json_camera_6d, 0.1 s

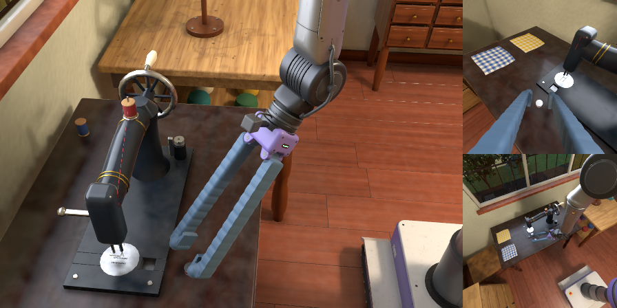R -76 192 906, -52 80 30, -53 -58 62, 49. Camera 815, 0 -73 -68
{"arm": {"position": [-0.076, 0.192, 0.906], "rotation": [-0.667, -0.163, -0.727, -0.534, -0.577, 0.619], "gripper": 0.049}}

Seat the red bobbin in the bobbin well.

{"arm": {"position": [-0.079, 0.196, 0.908], "rotation": [-0.666, -0.164, -0.727, -0.534, -0.576, 0.619], "gripper": 0.049}}
